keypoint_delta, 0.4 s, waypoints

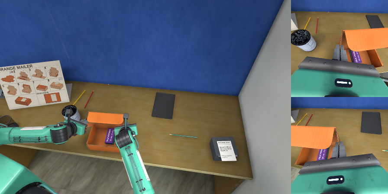R -138 922 600, -8 61 79, 99 -4 13, 2. L -368 919 626, 28 60 75, 92 4 -38, 2. Base. Camera 1094, -3 76 65, 100 4 0

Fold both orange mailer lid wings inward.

R454512493558485514549487501 L543509481447487526453490512 B500500500
